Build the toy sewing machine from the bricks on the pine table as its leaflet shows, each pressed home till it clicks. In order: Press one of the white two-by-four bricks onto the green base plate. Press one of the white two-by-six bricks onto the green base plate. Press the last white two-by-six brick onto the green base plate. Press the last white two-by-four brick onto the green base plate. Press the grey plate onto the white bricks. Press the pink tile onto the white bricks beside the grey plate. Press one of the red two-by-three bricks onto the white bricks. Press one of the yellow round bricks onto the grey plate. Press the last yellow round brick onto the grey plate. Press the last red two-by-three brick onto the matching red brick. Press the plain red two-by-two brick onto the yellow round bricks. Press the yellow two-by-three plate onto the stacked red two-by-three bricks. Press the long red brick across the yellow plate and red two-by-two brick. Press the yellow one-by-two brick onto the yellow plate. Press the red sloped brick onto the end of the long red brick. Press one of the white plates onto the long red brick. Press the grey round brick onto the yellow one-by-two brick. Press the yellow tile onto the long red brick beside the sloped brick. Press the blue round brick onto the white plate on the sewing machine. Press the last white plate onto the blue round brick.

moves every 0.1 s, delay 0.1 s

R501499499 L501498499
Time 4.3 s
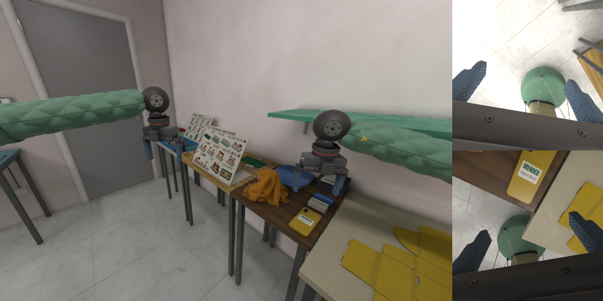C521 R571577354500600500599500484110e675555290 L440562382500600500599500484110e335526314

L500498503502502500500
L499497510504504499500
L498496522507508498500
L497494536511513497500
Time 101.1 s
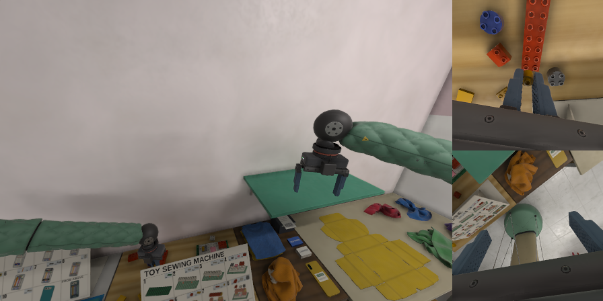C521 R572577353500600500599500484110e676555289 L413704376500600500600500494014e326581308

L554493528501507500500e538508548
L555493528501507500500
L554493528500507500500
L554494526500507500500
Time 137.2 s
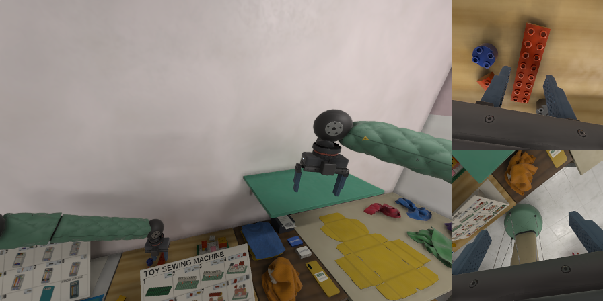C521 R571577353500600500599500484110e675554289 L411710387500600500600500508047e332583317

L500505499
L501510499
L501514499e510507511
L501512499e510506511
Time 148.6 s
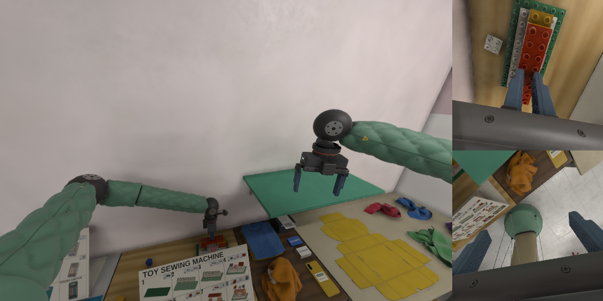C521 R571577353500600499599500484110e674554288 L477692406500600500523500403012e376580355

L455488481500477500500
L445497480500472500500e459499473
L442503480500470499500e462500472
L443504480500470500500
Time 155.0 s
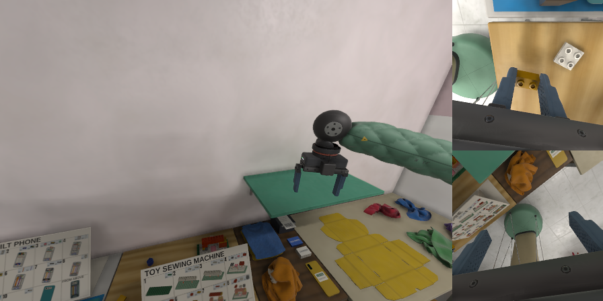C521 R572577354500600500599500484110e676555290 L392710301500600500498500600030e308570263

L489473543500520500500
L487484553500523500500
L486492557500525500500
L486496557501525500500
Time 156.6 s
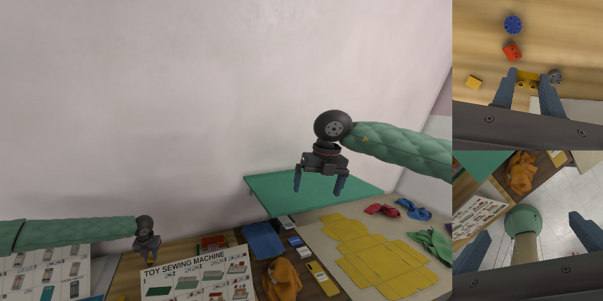C521 R572577353500600500599500484110e675555289 L409694377500600500600500507030e323580304

L557495519500526500500e536511548
L556496519500526500500e537509546
L555496519500525500500e540509545
L556495519500525500500e542507544
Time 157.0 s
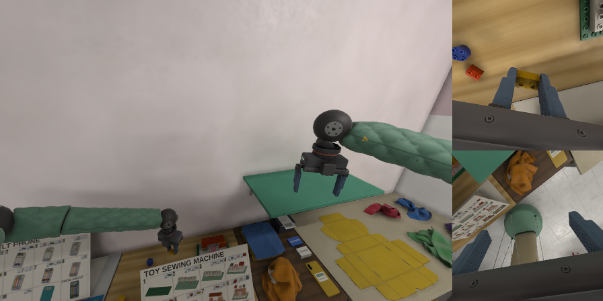C521 R571577353500600500599500484110e675555289 L433692386500600500595500468030e337583323

L556495518500525500500e544506542
L556495519500525500500e546506540
L555495519501525500500e549507538
L556495519501525499500e551506536
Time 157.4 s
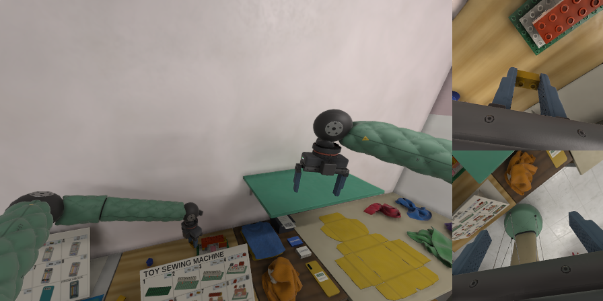C521 R571577353500600500599500484110e675554289 L457691395499600499576500435030e354585340

L556495519500525499500
L555495519500525500500
L552497518501524500500
L543500515501520500500e547506522
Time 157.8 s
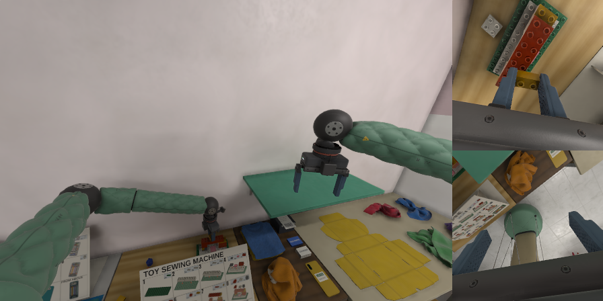C521 R571577353500600500599500484110e675554289 L481690404500600499546500411030e374587354

L534503512500516500500e540505517
L521506507500510500500e530508511
L511508504501506500500e520509506
L504505501501503499500
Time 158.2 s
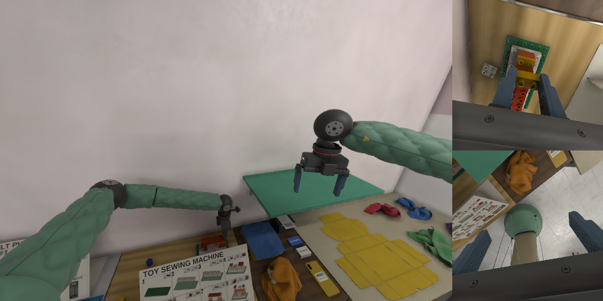C521 R571577352500600500599500484110e674554288 L496691410499600499523500403030e389588361

hold
L499499499
hold
hold
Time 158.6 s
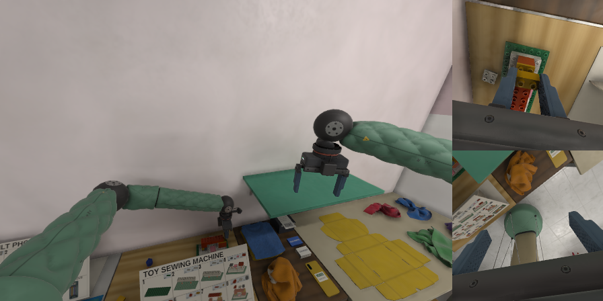C521 R571577352500600500599500484110e674554289 L498693410500600500520500402030e390589361

hold
hold
L498498499
L497498499
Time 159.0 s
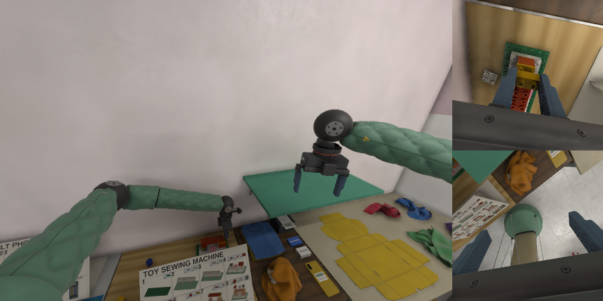C521 R571577353500600500599500484110e674554289 L498693410500600500520500402030e390589361

hold
L499499499
hold
L499501500
L499505500
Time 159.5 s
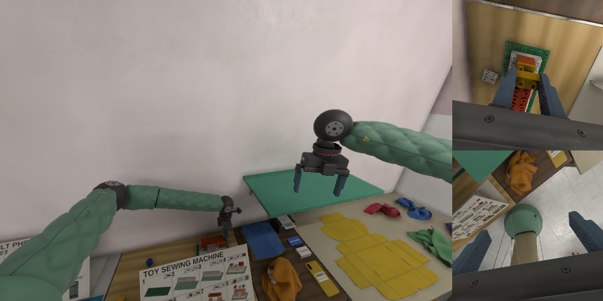C521 R571577353500600500599500484110e674554289 L497693410500600500521500402030e390589361

L499509500
L499510500
L498508499
L497504499
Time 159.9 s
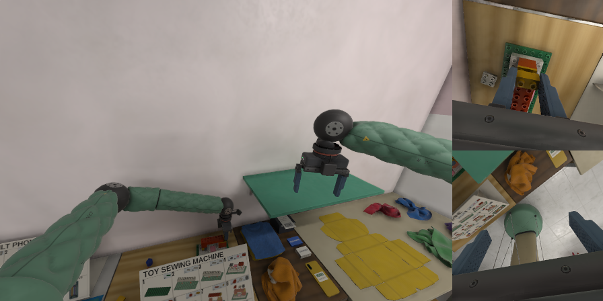C521 R571577353500600500599500484110e674554289 L497697411500600500520500402030e391592361

L497501499
L498502499
L499503499
L499503499
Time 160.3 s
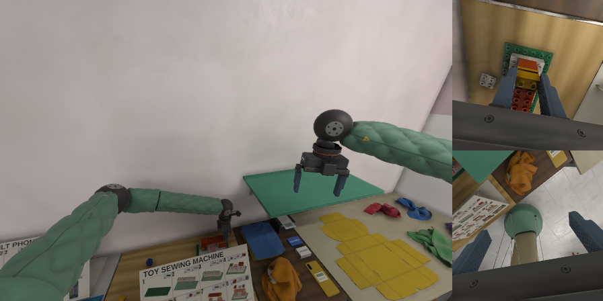C521 R571577353500600500599500484110e674554289 L497699411500600500521500402030e391593361

L499504499
L499505499
L499504499
hold
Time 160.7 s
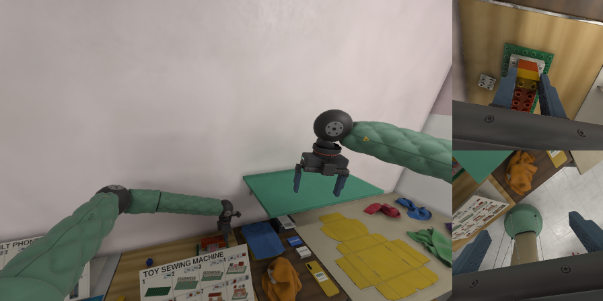C521 R571577353500600500599500484110e674554289 L497700411500600500521500402030e391594361

L499504499
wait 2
L499502499
L499499499
hold
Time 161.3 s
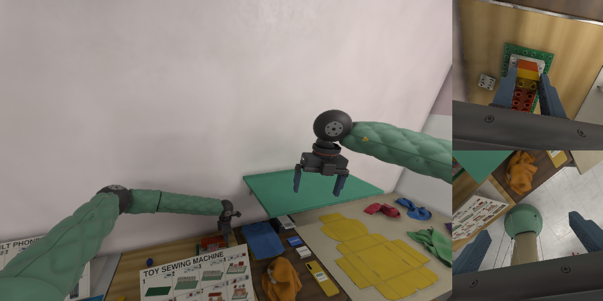C521 R571577353500600500599500484110e674555289 L497700411500600500521500402030e392594361

L499499499500500500510
L499499498500500500506
hold
hold
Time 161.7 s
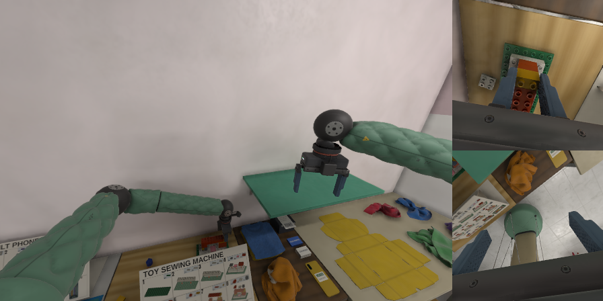C521 R571577353500600500599500484110e674554289 L497700411500600500521500402031e391594361

L499497499
L499490499e506498503
L496483498e501493502
L486479495500498500500e490491498
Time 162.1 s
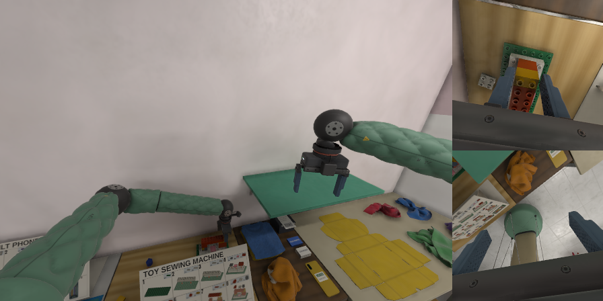C521 R571577353500600500599500484110e674554288 L497699411500600500521500402036e391593361

L473481490500495500511e479492493
L458489484500493500500e467496486
L448497481500491500500e459498480
L443501479500490500500e458499477
